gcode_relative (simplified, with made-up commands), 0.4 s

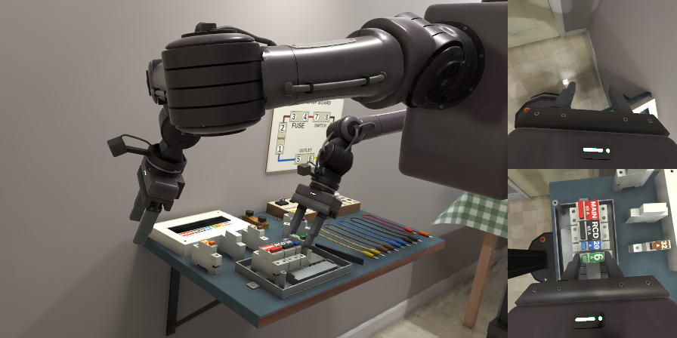R 391 7 80, 1 44 -90, 100 0 1, 43. L 447 405 157, 30 14 -94, 90 -36 23, 63. Base. Camera -228 791 458, 70 -68 -22, -67 -73 12

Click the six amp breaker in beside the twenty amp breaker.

T1 G91 G1 X-1.7 Y-3.2 Z-4.7 A0.0 B0.0 C0.0 S30.4
